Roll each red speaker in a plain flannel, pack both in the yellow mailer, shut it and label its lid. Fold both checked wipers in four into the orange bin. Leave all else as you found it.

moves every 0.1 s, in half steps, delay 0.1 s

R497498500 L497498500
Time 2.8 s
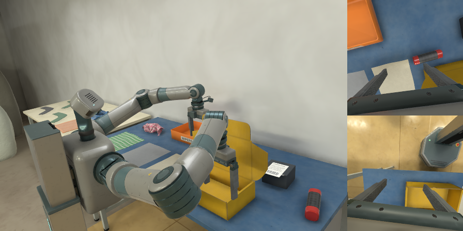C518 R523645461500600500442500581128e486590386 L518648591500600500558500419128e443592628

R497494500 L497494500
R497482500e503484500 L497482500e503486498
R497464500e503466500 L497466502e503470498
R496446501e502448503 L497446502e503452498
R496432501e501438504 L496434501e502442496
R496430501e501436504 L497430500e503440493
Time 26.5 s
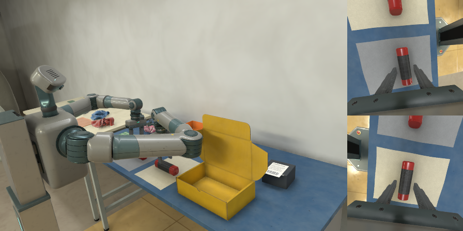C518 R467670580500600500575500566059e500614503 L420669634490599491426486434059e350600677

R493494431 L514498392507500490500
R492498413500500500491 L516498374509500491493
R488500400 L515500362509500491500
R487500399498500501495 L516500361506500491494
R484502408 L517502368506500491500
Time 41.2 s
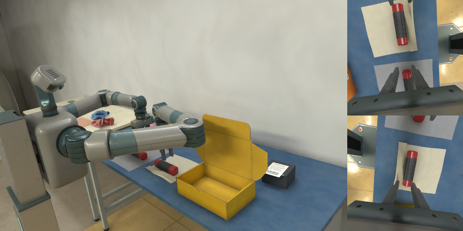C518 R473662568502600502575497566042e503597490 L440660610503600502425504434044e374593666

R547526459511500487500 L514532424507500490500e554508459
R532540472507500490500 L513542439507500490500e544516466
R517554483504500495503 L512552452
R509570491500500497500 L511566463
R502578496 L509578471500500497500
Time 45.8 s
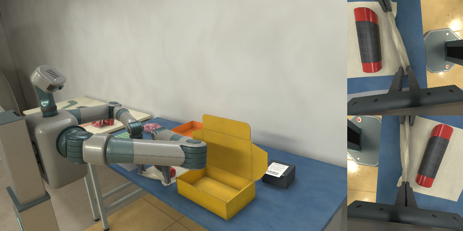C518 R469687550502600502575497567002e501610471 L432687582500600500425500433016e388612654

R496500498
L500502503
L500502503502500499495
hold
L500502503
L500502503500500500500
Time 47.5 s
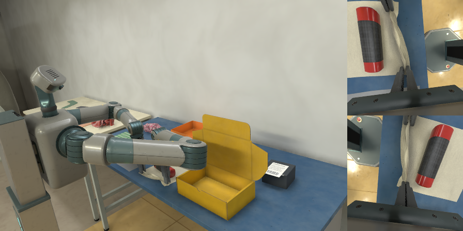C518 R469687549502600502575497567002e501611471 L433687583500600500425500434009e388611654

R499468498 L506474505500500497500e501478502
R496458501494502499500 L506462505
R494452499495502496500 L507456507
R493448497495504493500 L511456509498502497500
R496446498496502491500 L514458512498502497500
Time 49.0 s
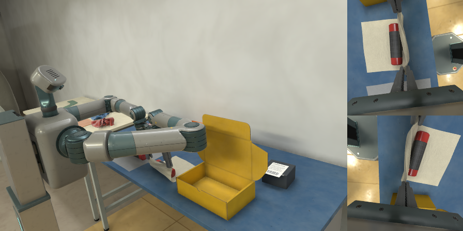C518 R475667554514599493577494563002e503598482 L445670592512599494423506436009e383602660

R537514528496502488500 L536504526494504485500
R536518526497502490500 L536508526495504486500
R536520526497502490500 L536506526496504488500
R536518526497502490500e499504530 L534506527496502491500
R537516528497502492500 L536502526496502491500
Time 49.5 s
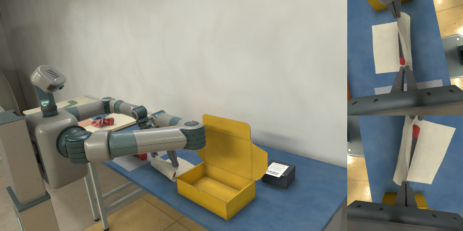C518 R483670559521597490578490562002e503599488 L452671597520597491422510438009e378605663

R537510528 L534502527
R537504528 L534500527
R538500529 L533500526
R539500531 L535500524500500497500e510498493
R542500531 L537500528
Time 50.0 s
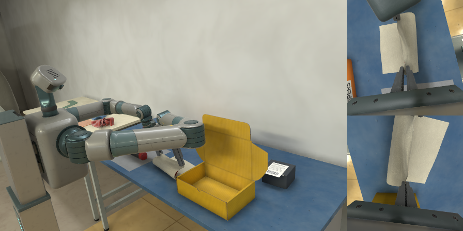C518 R490672565523597489578489562002e503599493 L460672603523597489422512439009e377607663

R542502531 L540500528
R535504524 L537502528
R523510518 L532504524
R507518507 L520510515
R494524499 L510516507
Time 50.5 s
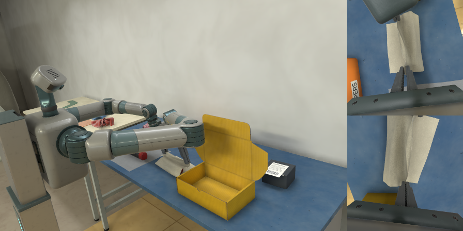C518 R498674571523597489578488562002e502600496 L467673608524596489422512439009e379606662

R487526492 L501520502
R485524489 L497522500
R487516492
hold
L497500500500500500500
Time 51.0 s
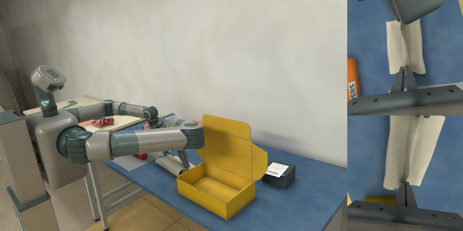C518 R496678570524597489578488562002e502603496 L468677609524596489422513439009e380609662

hold
hold
hold
hold
hold
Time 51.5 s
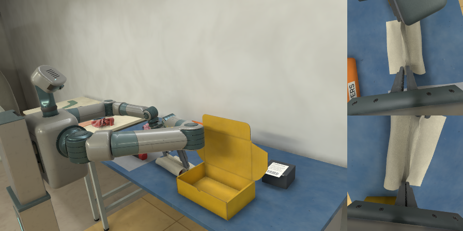C518 R496679569523597489578488562002e502603496 L468677609524596489422513439009e380609661

hold
R495506496 L494504499
R493514493 L493512497
R491518494 L492516496
R492516496500500500512 L495514496500500500510
R500510503 L501508502500500500507
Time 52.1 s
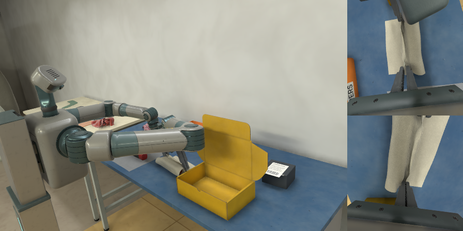C518 R495681569524597489578488562002e502604495 L467679608524596489422513439009e379610662

R507506507500500500524 L509504509500500500514
R514498512 L513498515
R515492514 L514490517
R510476515 L510474515
R505462514502500499503 L506456515
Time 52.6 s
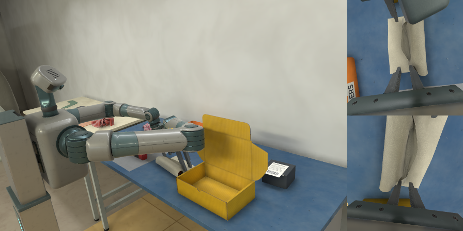C518 R497682571523597489578488562026e502605496 L469679610524596489422512439028e380611661

R499444513 L498438518e497460507
R493434515e500460514 L491428521500500500503
R487434516501500502500e501464519 L479432525502498506500
R481444518501502504500e498470518 L468444528505496511500e498470504
R472456515504502509500 L455458530506496515500e493464507
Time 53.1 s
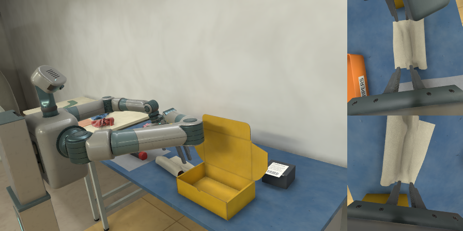C518 R497671573523597490578488562029e502599498 L468667614523597489422512438031e379603663

R462466515508504514503 L443464531507496517504
R448470510509504516500 L430468533507496517500
R435474509510504517500 L418470534507494517500
R421478507508504519500 L405476536507494517500
R413482505508504519500 L398480536507494517504
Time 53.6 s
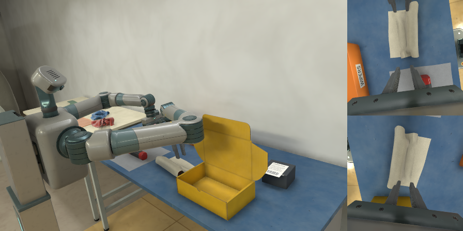C518 R488664576514599494580492559032e502596498 L456661620512599495423506436035e375596666

R411486502508504519500 L394484534507496517500
R414488500509504516500 L397490531506496515500
R424492497506504513500 L410492525506498513500
R437496498505502511500 L428496519504498509500
R459498497 L452496512
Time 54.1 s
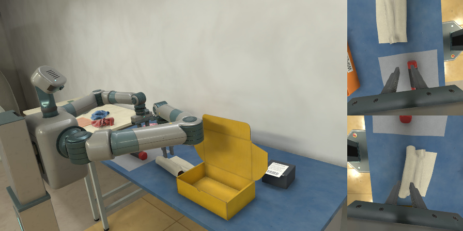C518 R472662576503600499582498557032e502598498 L436658627503600499425501434039e363593672

L475498506501498504500
hold
R497498500
hold
hold
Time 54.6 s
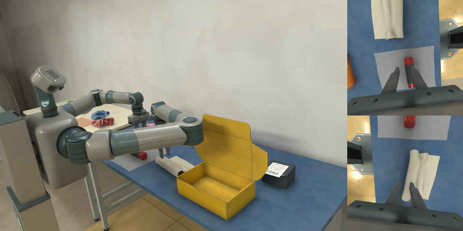C518 R468662576500600500582500557032e502598498 L432658628500600500425500433039e360593673

R503504508500502500500
R508512519
R514524530
R518534536500502500500
R516540533
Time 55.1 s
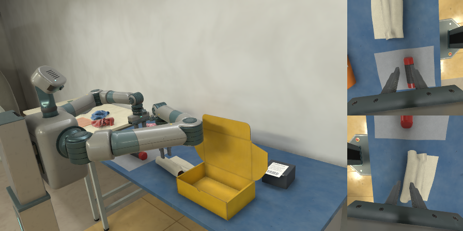C518 R469665579500600500583500556032e502599500 L432658628500600500425500433039e360592673

R513544525
R506544515502502499500
R502542506
R498536501
R499528498
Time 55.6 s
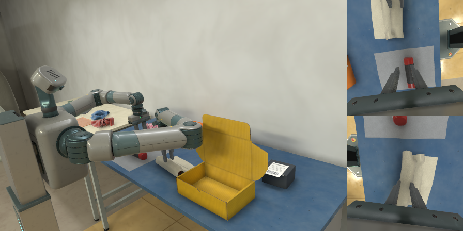C518 R472673583500600500584500555032e501605504 L432658628500600500425500433039e360592673

R499516498
hold
hold
hold
R496506498
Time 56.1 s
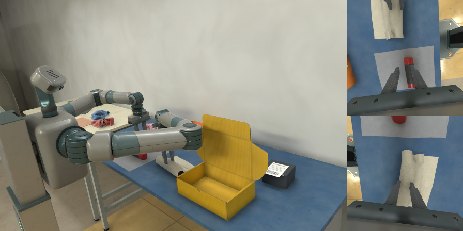C518 R472675583501600501584499555032e501606503 L432658628500600500425500433039e360593673

R495502496
R486498490
R477494485
R468492479e500490497
R463492475498500501500e500492497
R459492473
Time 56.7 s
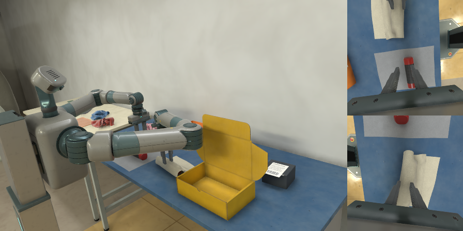C518 R470675582501600501584499555032e501606503 L432658628500600500425500433039e360593673

R457496474
R457498474
R457498474
R459500473
R461504476
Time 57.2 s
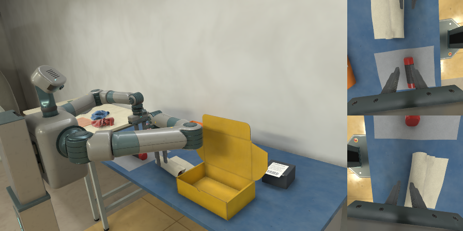C518 R462674577500600500584500555032e502605502 L432658628500600500425500433039e360592673

R466506480
R471508484
R479506488
hold
hold
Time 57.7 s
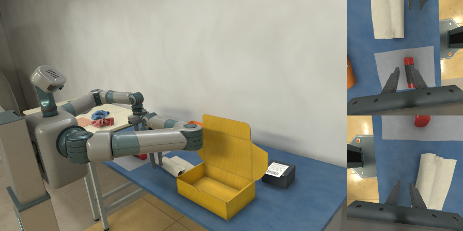C518 R456675573500600500584500555032e501607502 L432658628500600500425500433039e360592673

hold
R499498498
hold
hold
hold
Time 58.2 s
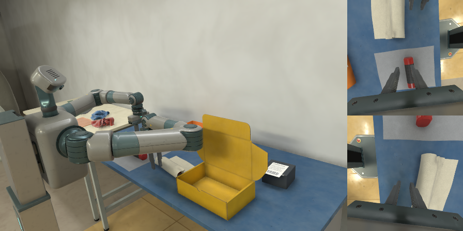C518 R455676572500600500584500555032e501607502 L432658628500600500425500433039e360592673

hold
hold
hold
hold
R502492506496500498500
R508484514495500496500
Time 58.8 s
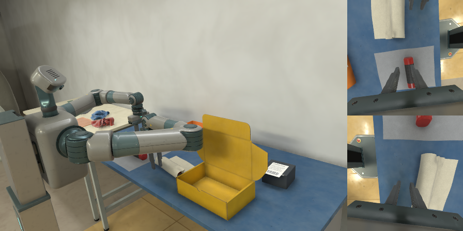C518 R455676572500600500584500555032e501607502 L432658628500600500425500433039e360592673

R516480523490500493500
R523482528487500492500
R527492527487500492500
R526504526491500494500
R521512519
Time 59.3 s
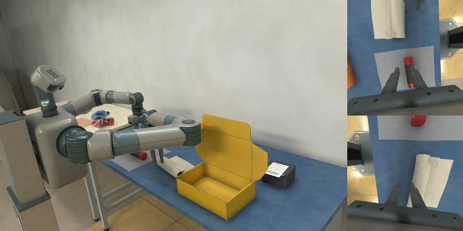C518 R458673577504600494584500555032e500604509 L432658628500600500425500433039e360592673

R516516513
R510512507
R505506504
R509498506
R518494512
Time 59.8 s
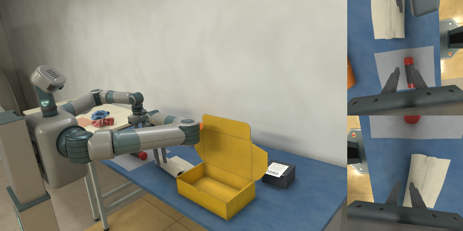C518 R462675580505599491584500555031e500605512 L432658627500600500425500433039e360592673

R527494517
R532496521
R535498522
R538500522
R538502522
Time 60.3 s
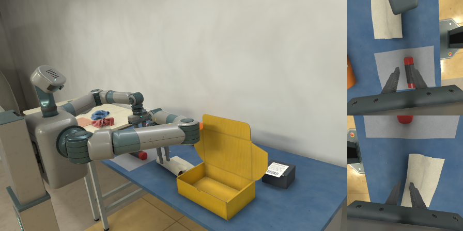C518 R467674583505600492584500555031e499604512 L432658628500600500425500433039e360592673

R538504522
R536502523
R535504522e496498515
R535506522e496498515
R534508520
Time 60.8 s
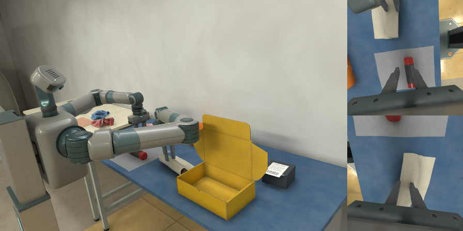C518 R475674588505599492584500555032e499604514 L432658628500600500425500433039e360592673

R534502520
R534496520
R535496522
R535496522
R536498523
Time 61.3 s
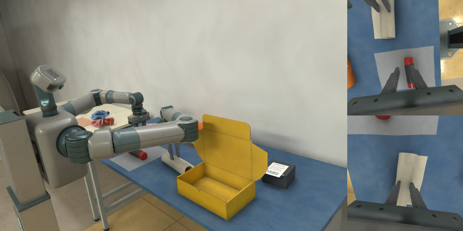C518 R481675593505600491584501555032e498603516 L432658628500600500425500433039e360592673

R538500522
R539502524
R539506521
R537500521500500497500
R533500518
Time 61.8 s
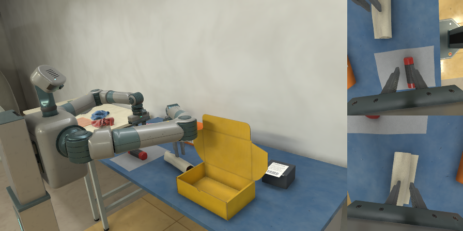C518 R489674597505600491584501555032e497603519 L432658628500600500425500433039e360592673

R524490517
R513478515
R496462505
R480454492
R466464480
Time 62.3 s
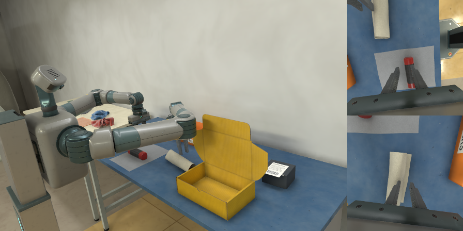C518 R493672601505599491584500555032e496601522 L432658628500600500425500433039e360592673

R457480474
R444494466
R433498464
R436500465
R448498471
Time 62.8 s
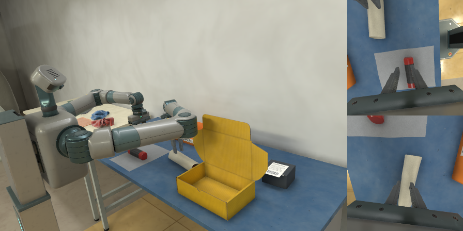C518 R485668596506599492584499555032e498599518 L432658628500600500425500433039e360592673

R469500480
hold
hold
R497498500
hold
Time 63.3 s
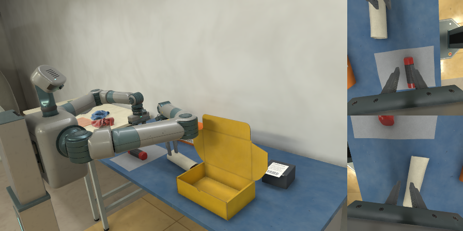C518 R478668592506599492584500555032e498600516 L432658628500600500425500433039e360592673

hold
hold
hold
hold
hold
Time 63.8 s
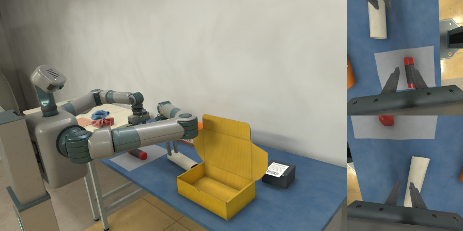C518 R478668592506599491584500555032e498600516 L432658628500600500425500433039e360592673

hold
hold
hold
hold
hold
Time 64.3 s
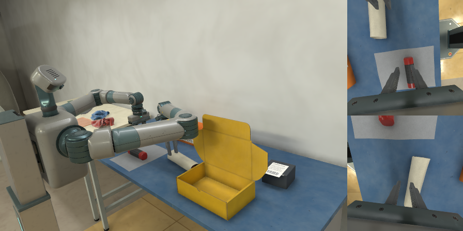C518 R478668592506599491584500555032e498600516 L432658628500600500425500433039e360592673

hold
hold
hold
R498504494499500498500
R499512491496500498500
R499522488495500496500
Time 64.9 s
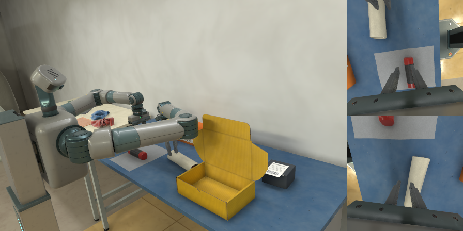C518 R478668592506599491584500555032e498600516 L432658628500600500425500433039e360592673

R502528489492500496500
R505530494
R507528500
R509520506499500498500
R510512507499500498500
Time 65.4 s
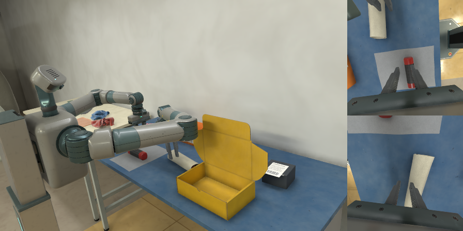C518 R479674591508599487584500555032e498602518 L432658628500600500425500433039e360592673

R515502511
R522494514
R528492519
R534494520
R535498522
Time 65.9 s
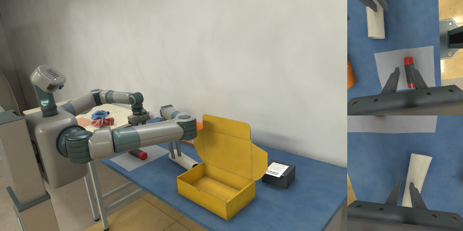C518 R483674594508599487584500555031e497602520 L432658628500600500425500433039e360592673

R538500522
R538502522
R538502522
R537502521
R534506520
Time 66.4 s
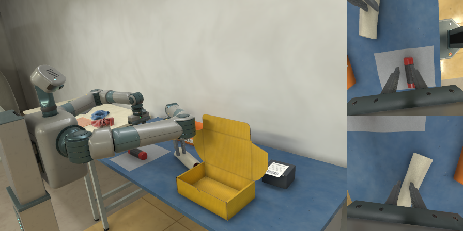C518 R490673599509599487584500555031e496602523 L432658627500600500425500433039e360592673

R529508516
R521508512
R510498510
R499486508
R483468504
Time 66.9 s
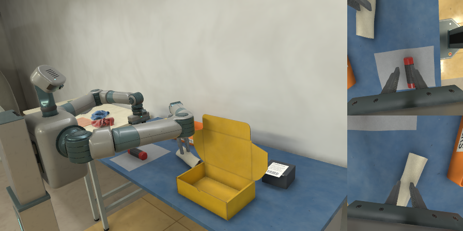C518 R496673602509599487584499554032e495601525 L432658628500600500425500433039e360592673

R468454500
R470458496
R479472495
hold
hold
